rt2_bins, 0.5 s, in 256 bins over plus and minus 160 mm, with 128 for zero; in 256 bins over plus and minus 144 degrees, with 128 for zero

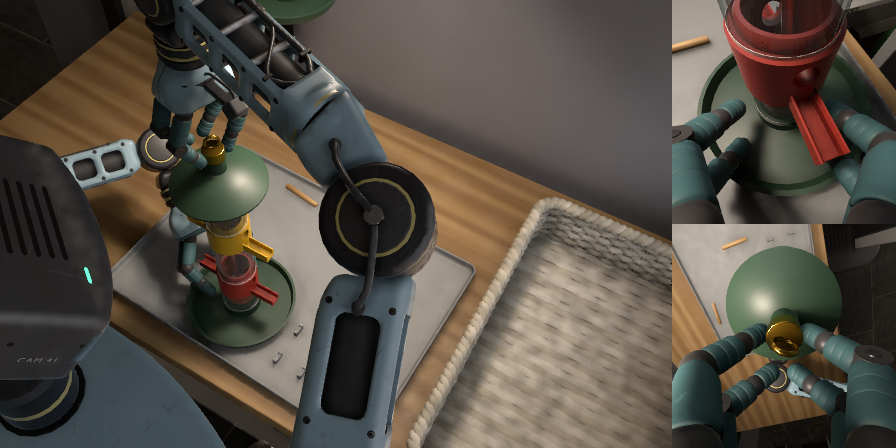R 386 124 362, -1 1 -100, -97 25 1, 22, tips 19 -18 131, 19 19 131, -19 10 129, -19 -12 129. L 395 143 36, -26 -72 -64, -94 34 0, 60, tips 19 38 131, 19 -38 131, -19 -38 131, -19 37 131. Base. Camera -5 -303 970, 50 31 -81, 54 -84 1

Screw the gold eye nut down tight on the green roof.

0 137 116 127 128 128 72 237 128 128 128 128 127 128 128 127 128 128 129 128 128 128 128 128 128 128 118 128 128 128 128 128 128 128 128 128 128 128 128 128 128 128
